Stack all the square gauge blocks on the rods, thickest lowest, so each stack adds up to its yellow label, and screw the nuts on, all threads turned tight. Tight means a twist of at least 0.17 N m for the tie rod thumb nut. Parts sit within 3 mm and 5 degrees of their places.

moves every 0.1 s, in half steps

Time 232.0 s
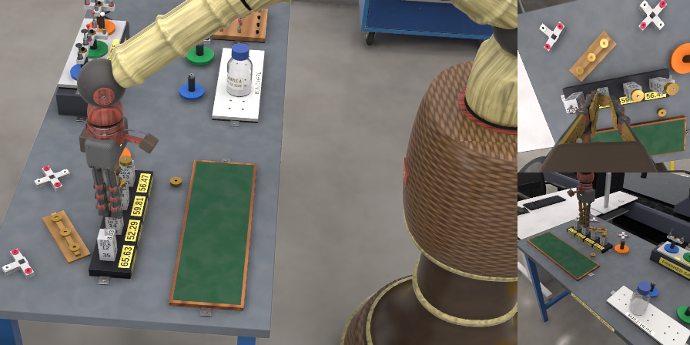C542 R442784547500600500532501595021e533667569

R502498502500628502500
R502498502498628500500
R502498502498628500500
R502498502500628500500
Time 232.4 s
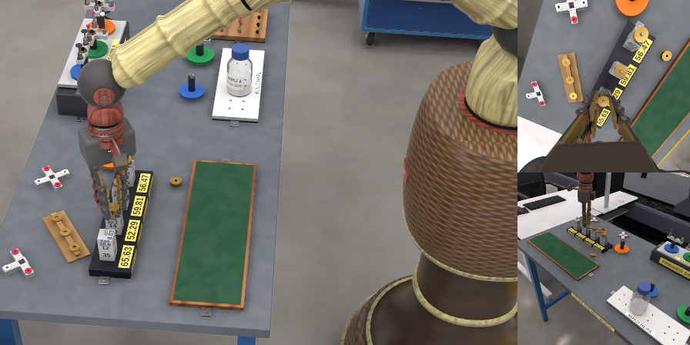C542 R442784547500600500594500535021e533667569

R502498502500628502500
R502498502500630502500
R502498502500630500510
R502498502500628500509
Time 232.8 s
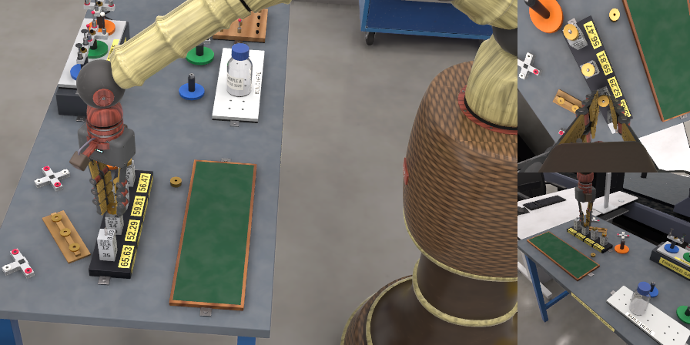C542 R441784547500600500585500448021e533668568

R502498502500620502500
R502498502500578502500
R502498502500532500500
hold
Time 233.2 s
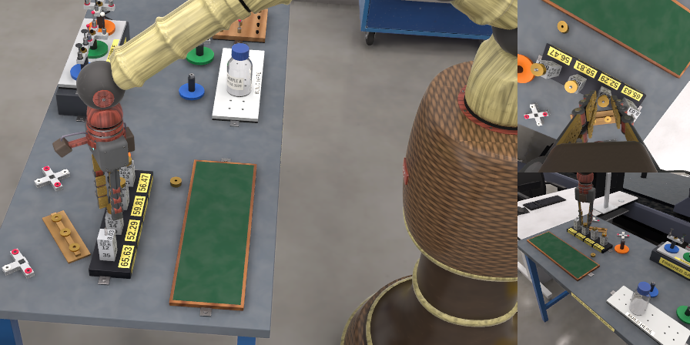C542 R441785547500600500544500410030e533668568

hold
hold
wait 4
R502494502
R505494503
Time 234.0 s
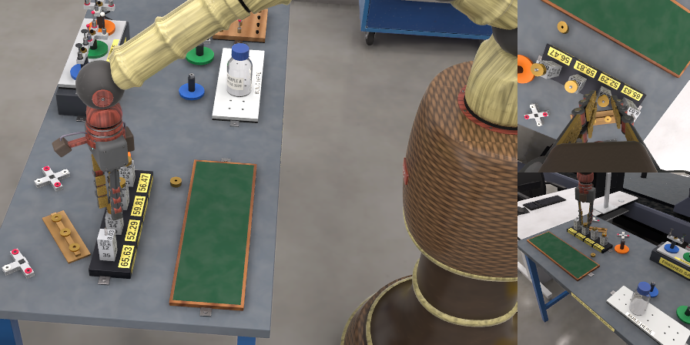C542 R441785547500600500544500410030e533668568

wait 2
R502496502
hold
R502496502500492500500
R502496502500450500500
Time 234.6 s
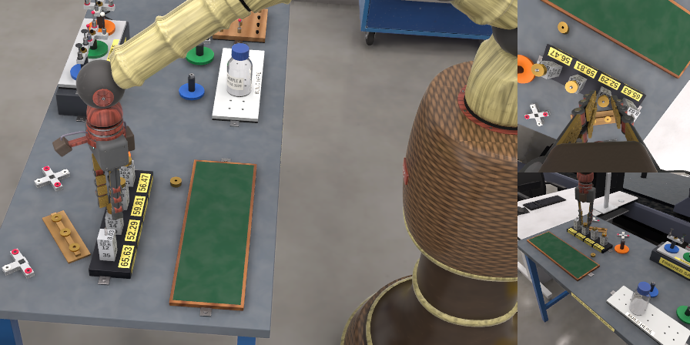C542 R442784547500600500545500411030e533667568

R502496502500404500500
R502496502500378500500
R503496504500374500500
R503496504500372500500
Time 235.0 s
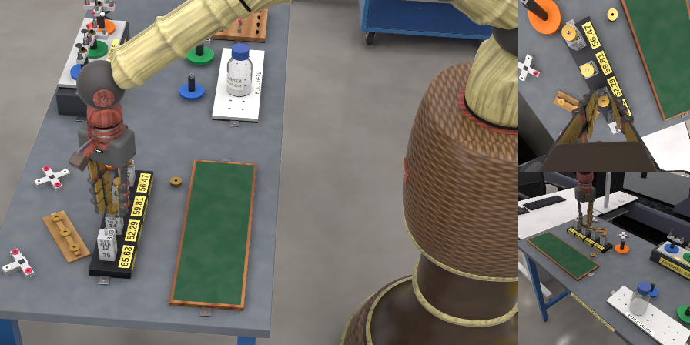C542 R442785547500600500594500466030e533667568

R503496504500372500500
R503496504500372500500
R503496504500372500500
R503496504500372500500
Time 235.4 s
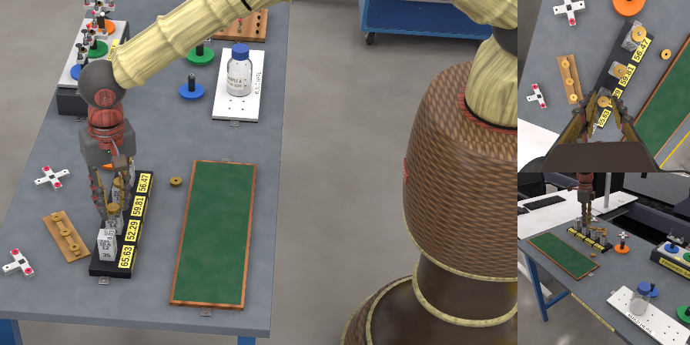C542 R442785547499600500585501552030e533667568

R502496502500372500500
R502496502500372500500
R502494502500372500500
R500494502500372500500
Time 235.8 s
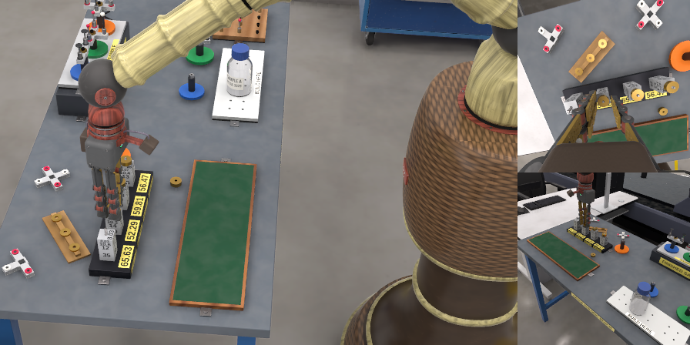C542 R442785547499600499513501599030e533666569

R500496502500372500500
R502498502500372500500
R502498502500372500500
R502496500500372500500
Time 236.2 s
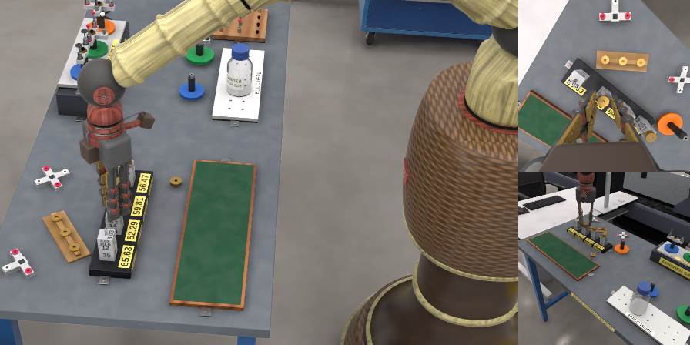C542 R441785547500600499431501572030e533667569

R502496500500372502500
R502496500500372502500
R502494502500372502500
R502496502502372500500
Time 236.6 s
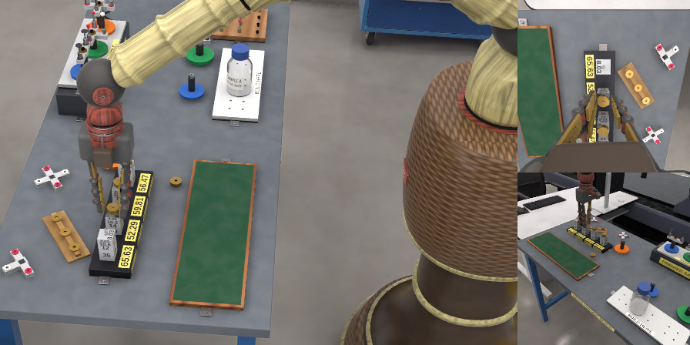C542 R441784547500600499400499491030e533667569

R502496502502372500500
R502496502500372500500
R502494502500372500483
R504494501500372502500
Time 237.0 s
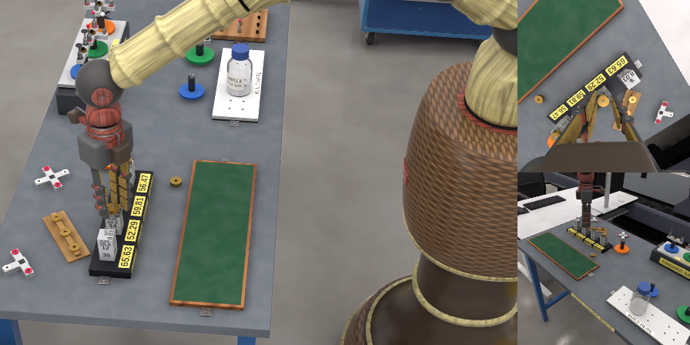C542 R441784547500600500445500417030e533668569

R504496501500380502500
R502496502500422500500
R502498502500468498500
R502498502500494500500
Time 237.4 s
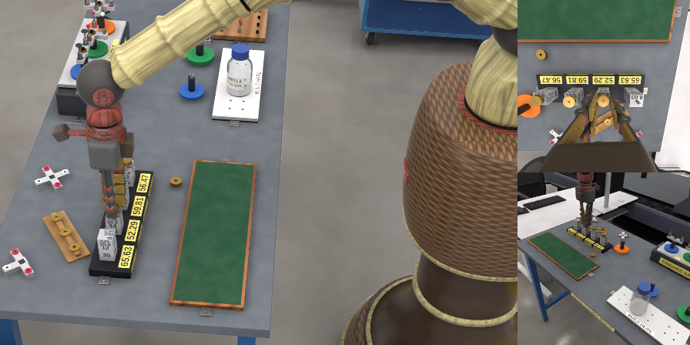C542 R441784547500600500499500400022e533668568

hold
hold
hold
hold
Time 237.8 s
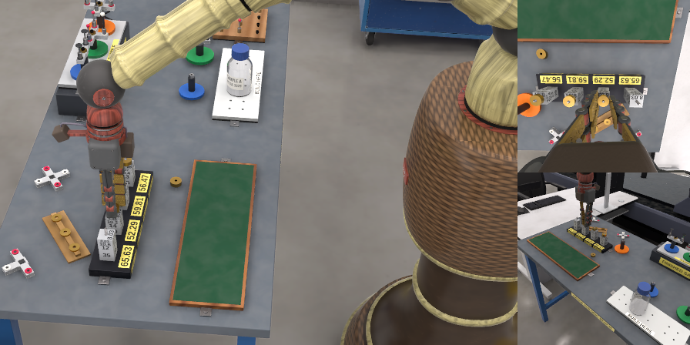C542 R441784547500600500499500400021e533667568

R502496502498550500500
R502496502498600500500
R502496502498626500500
R502496502498628500500
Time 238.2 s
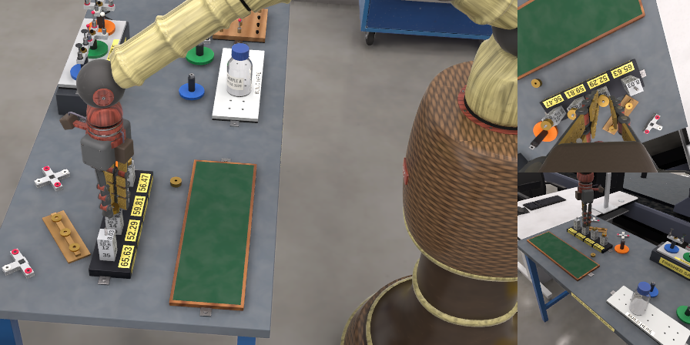C542 R441784547500600500447500415021e533667568

R502496502498628500500
R502496502498628500500
R502496502498628500500
R502496502498628500500
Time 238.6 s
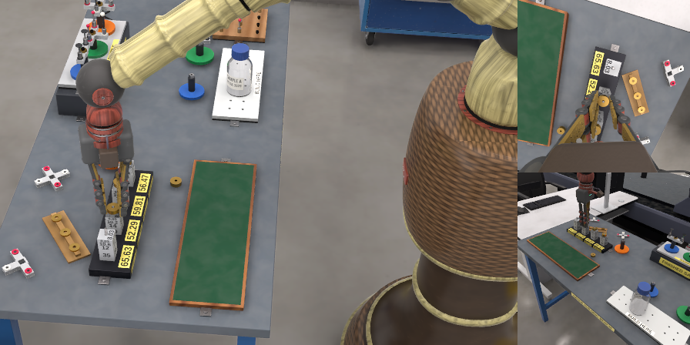C542 R441784547500600499401500488021e533667569

R502496502498628500500
R502496502498628500500
R502496502498628500500
R502498502498628500500
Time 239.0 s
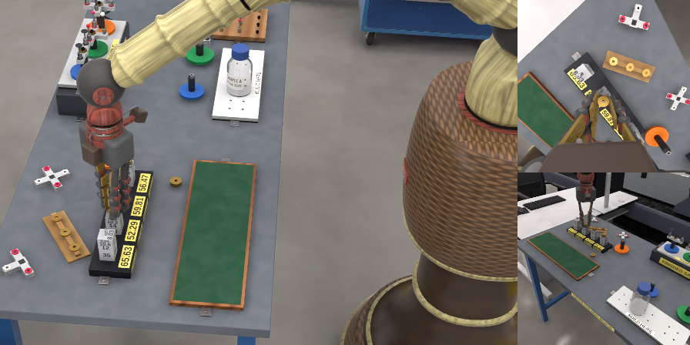C542 R441784547500600499428500570021e533667569

R502498502498628500500
R502498502498628500500
R502498502498628500500
R502498502498628500500
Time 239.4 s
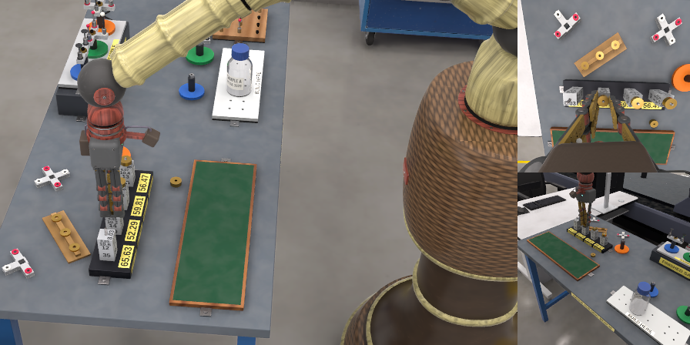C542 R441784547499600499510501600021e533667569

R502498502498628500500
R502498502498628502500
R502496502498628502500
R502496502498628500500
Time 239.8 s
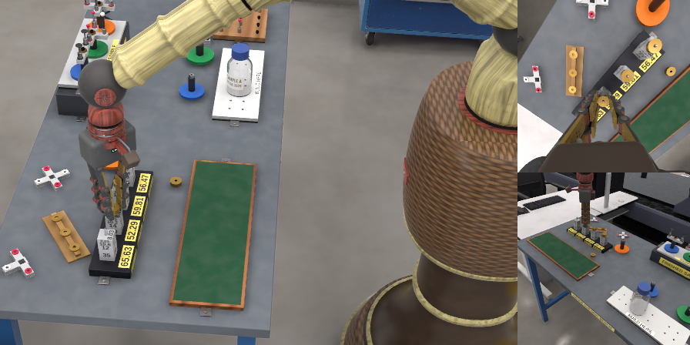C542 R442785547499600500584501555021e533667568

R502496502498628500500
R502496502498630500500
R502496502500630500500
R502496502500628500510
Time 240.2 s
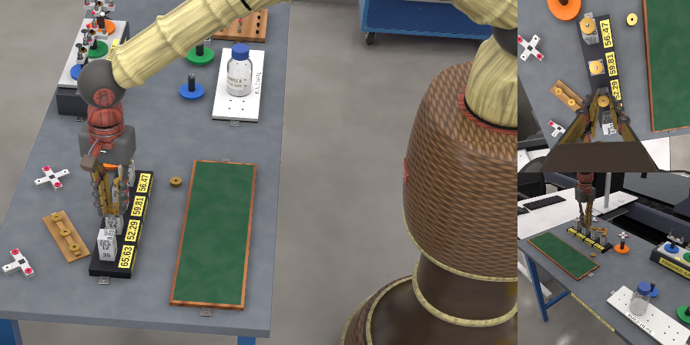C542 R442785547500600500595500468021e533667568

R502496502500628500509
R502496502500620500500
R502496502500578500500
R502496502500532502500
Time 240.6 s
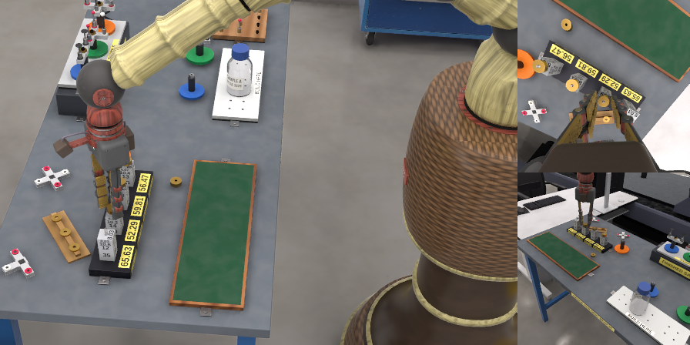C542 R442785547500600500546500411032e533667568

hold
hold
hold
hold
hold
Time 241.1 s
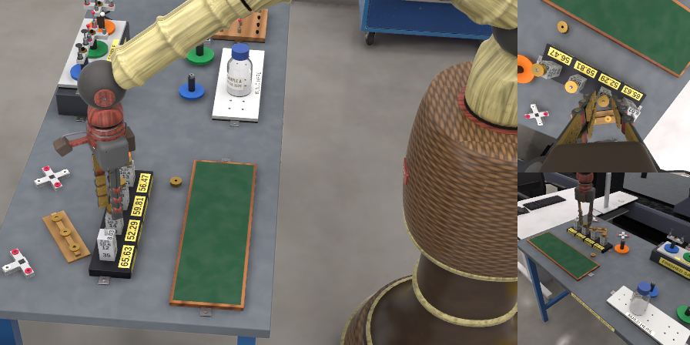C542 R441785547499600500544500410030e533667568

R502496502500450500500
R502496502500400500500
R503496504500374500500
R503496504500372500500
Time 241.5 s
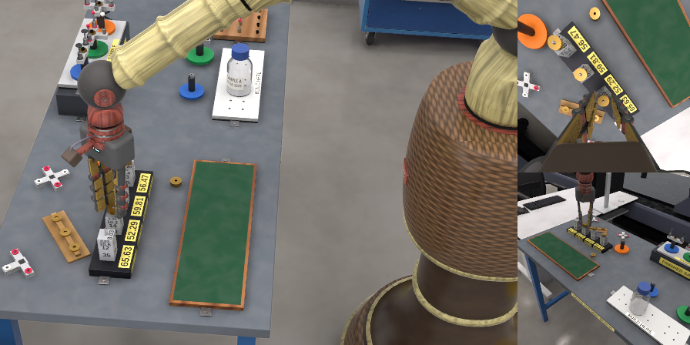C542 R441785547499600500584501446030e533667568

R503496504500372500500
R502496502500372500500
R502496502500372500500
R502496502500372500500
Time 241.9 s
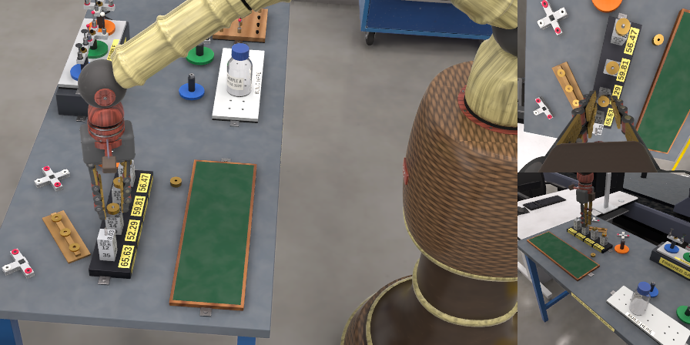C542 R441785547499600499595501532030e533667569

R503496504500372500500
R503496504500372500500
R503496504500372502500
R502496502500372502500
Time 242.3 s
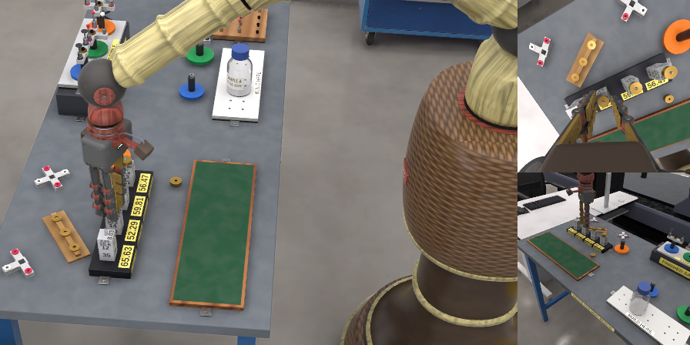C542 R441785547499600499534501594030e533667569

R502496502502372500500
R500496500502372500500
R500496500500372500500
R502496502500372500500
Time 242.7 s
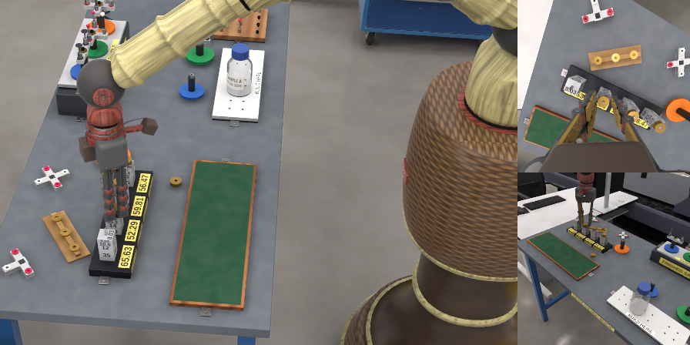C542 R441785547500600499448501586030e533667569

R502496502500372502500
R502496502500372502500
R502496502500372500500
R502496502500372500500
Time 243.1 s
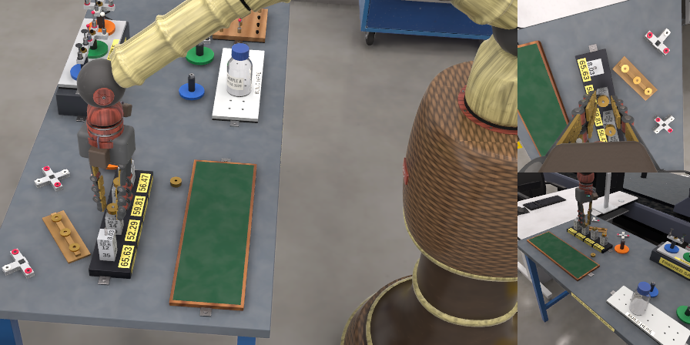C542 R441785547500600499401500513030e533667569

R502496502500372500500
R502496500500372502500
R502494500500372502500
R504496501500372500482
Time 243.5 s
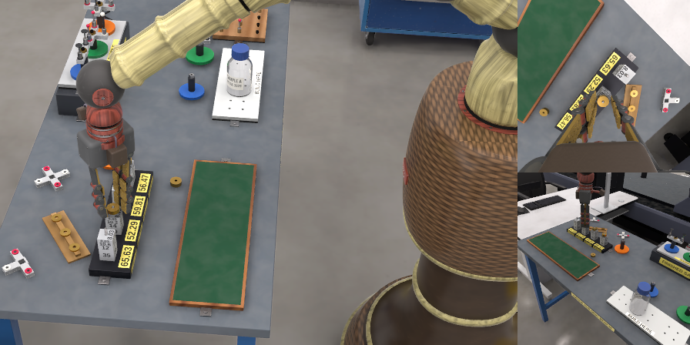C542 R441785547500600499428499431030e533667569

R504496501500372500500
R504496501500380500500
R502494502500422502500
R503496504500468500500
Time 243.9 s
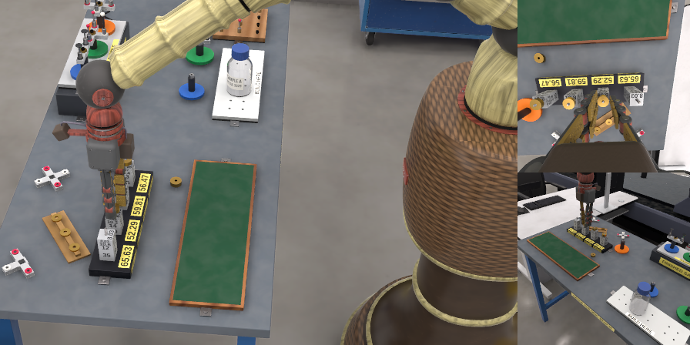C542 R441785547500600500497500400022e533667568

R502496502
R502496502500500500500
hold
hold
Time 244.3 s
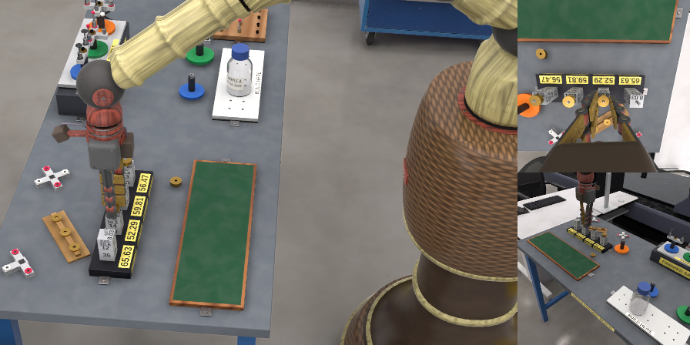C542 R441785547500600500499500400021e533667568

hold
R502496502500550500500
R502496502500600500500
R502496502498626500500
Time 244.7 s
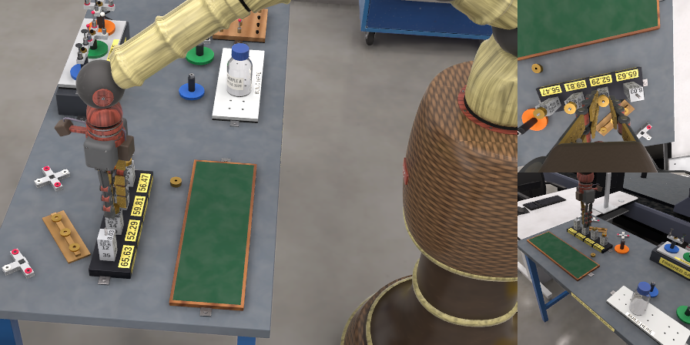C542 R441785547500600500467500406021e533667568

R502496502498628500500
R502496502498628500500
R502496502498628500500
R502496502498628500500
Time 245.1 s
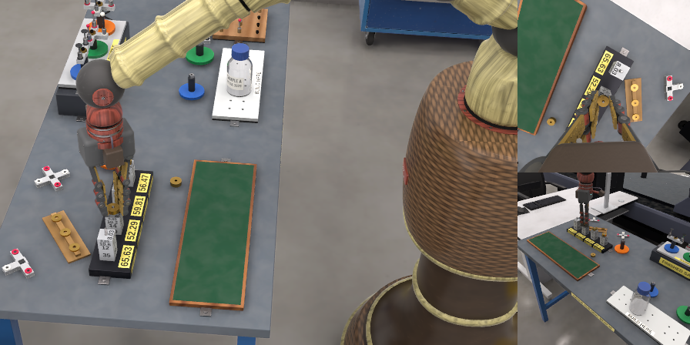C542 R441785547500600499406500466021e533667569

R502498502498628500500
R503498504498628500500
R503498504498628500500
R502498502498628500500
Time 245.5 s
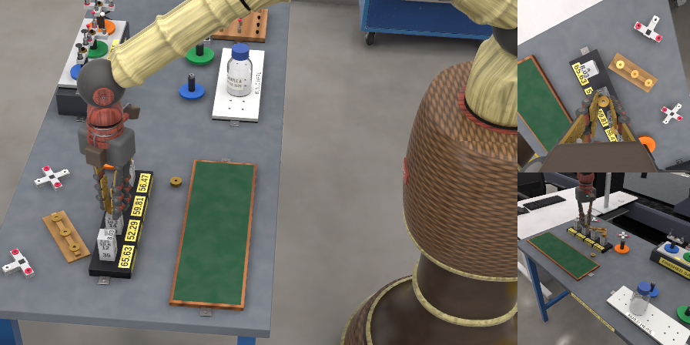C542 R441785547499600499415500552021e533667569

R502498502500628500500
R502498502498628500500
R502498502498628500500
R502498502498628500500
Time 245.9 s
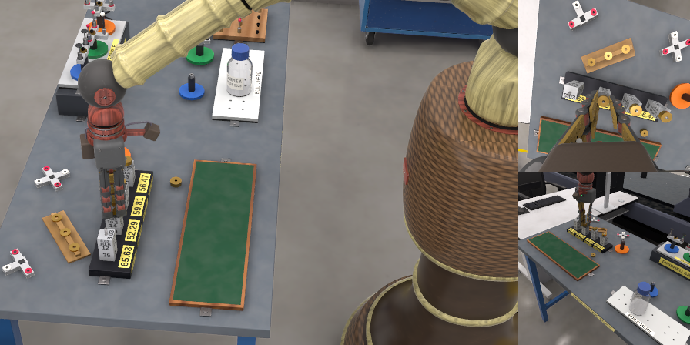C542 R441785547499600499487501599021e533667569

R502498502498628500500
R502498502498630500500
R502498502498630500500
R502498502498628500500
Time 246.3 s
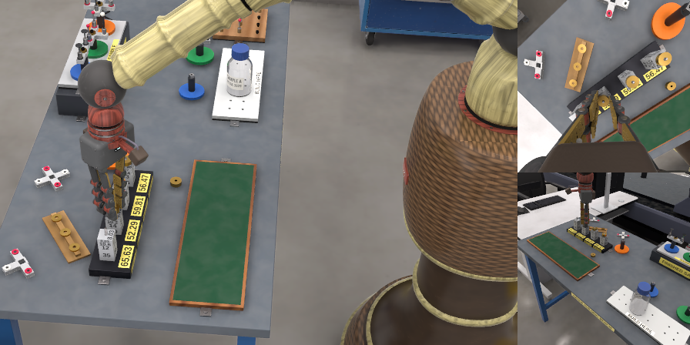C542 R442785547499600500570501572021e533667568

R502498502498628500500
R502498502498628500500
R502498502498628502500
R502496502498628502500
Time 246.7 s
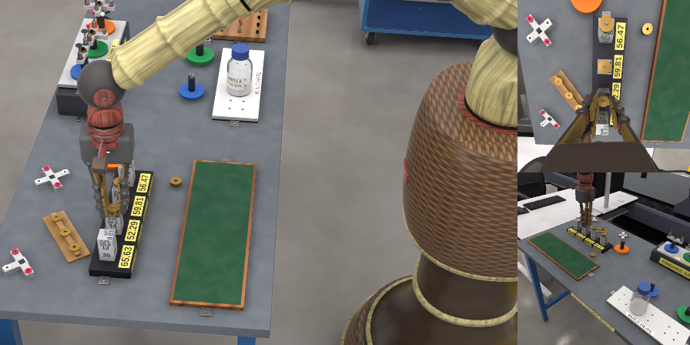C542 R442785547500600500600500491021e533667568

R502496502500628500510
R502496502500628500509
R502496502500620500500
R502496502498578502500
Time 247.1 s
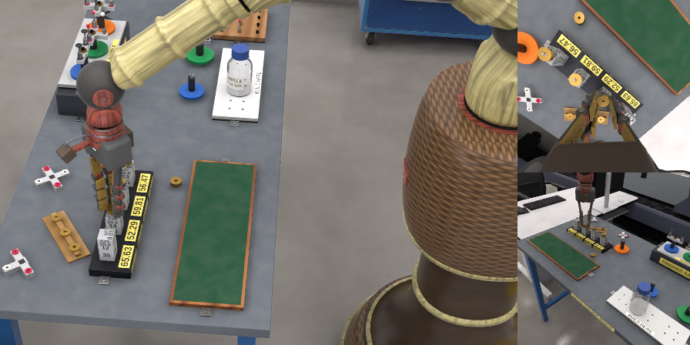C542 R441785547500600500556500417021e533667568

R502496502500534502500
hold
R502496502500500500500
hold
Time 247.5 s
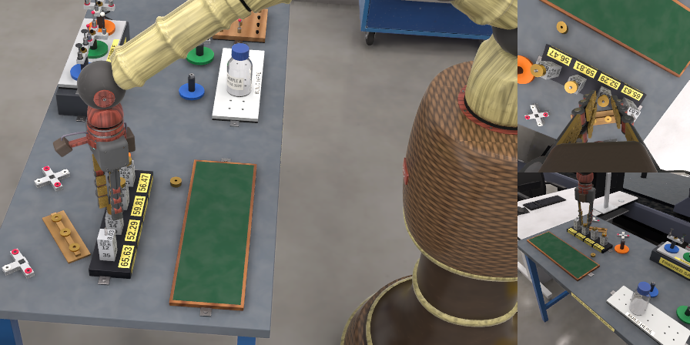C542 R441785547500600500543500410030e533667568

hold
hold
R504496501500450500500
R504496501500400500500
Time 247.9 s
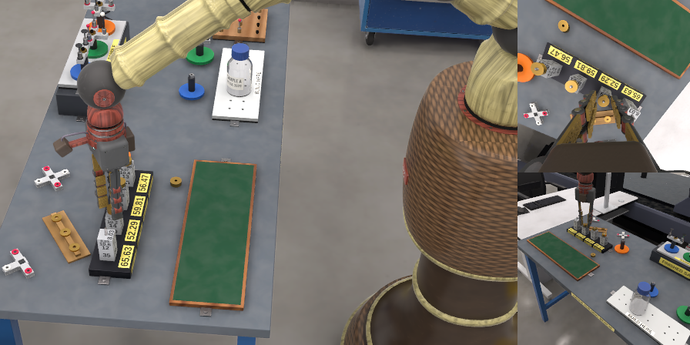C542 R441785547500600500553500415030e533667568

R502496502500374500500
R503496504500372500500
R503496504500372500500
R503496504500372500500
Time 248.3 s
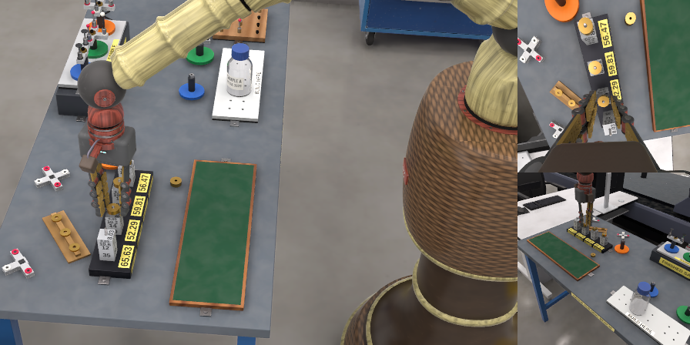C542 R442785547499600500599501488030e533667568

R503496504500372500500
R503496504500372500500
R502496502500372502500
R502496502500372502500
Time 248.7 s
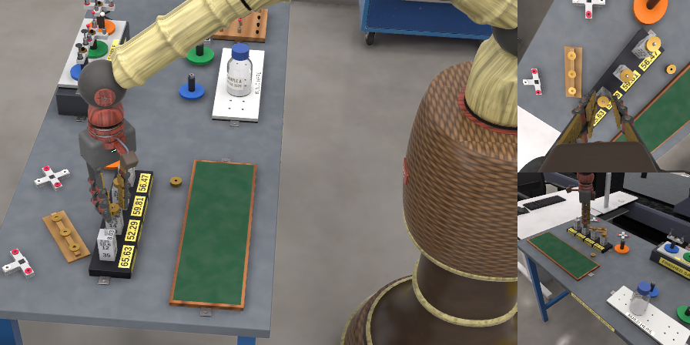C542 R442785547499600499572501570030e533667569

R502496502500372500500
R500496502500372500500
R500496502500372500500
R502496502500372502500
